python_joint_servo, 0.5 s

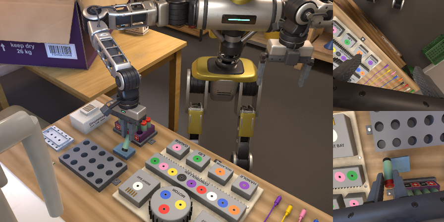R joints 93 70 -110 106 -100 71 66, 423 -358 104, 10 -5 -99, -46 -89 0, 20. L joints 111 33 -89 105 110 -97 74, 392 99 322, 0 0 -100, 0 100 0, 110. Torso joints 421. Base. Camera 1165 -178 797, -79 -5 -62, -8 100 1
right.servo_j([1.622, 1.224, -1.913, 1.857, -1.743, 1.237, 1.153])
right.gripper.move(0.020)
left.servo_j([1.934, 0.575, -1.552, 1.836, 1.924, -1.696, 1.288])
left.gripper.move(0.110)
torso.move(0.421)
base.move(0.000, 0.000, 0.000)

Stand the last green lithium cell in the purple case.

right.servo_j([1.670, 1.125, -1.943, 1.736, -1.461, 1.397, 0.778])
right.gripper.move(0.011)
left.servo_j([1.936, 0.573, -1.547, 1.832, 1.927, -1.702, 1.288])
torso.move(0.419)
